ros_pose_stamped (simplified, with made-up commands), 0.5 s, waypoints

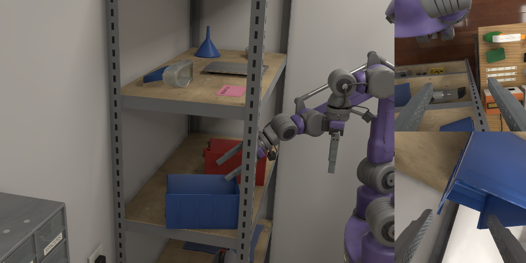R 483 118 158, 74 29 -60, -50 84 -21, 80. L 151 199 259, 0 0 -100, 0 100 0, 80. Camera 205 1534 796, 24 -91 -33, -96 -26 2
right_pose: {position: {x: 0.4832, y: 0.1184, z: 0.1583}, orientation: {x: -0.283, y: 0.850, z: 0.025, w: 0.444}}
right_gripper: {position: 0.0800}
left_pose: {position: {x: 0.1509, y: 0.1993, z: 0.2592}, orientation: {x: 0.000, y: -1.000, z: 0.000, w: 0.000}}
left_gripper: {position: 0.0800}

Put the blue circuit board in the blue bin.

right_pose: {position: {x: 0.3775, y: 0.0608, z: 0.1643}, orientation: {x: -0.252, y: 0.886, z: 0.071, w: 0.382}}
left_pose: {position: {x: 0.1509, y: 0.1992, z: 0.2593}, orientation: {x: 0.000, y: -1.000, z: 0.000, w: 0.000}}
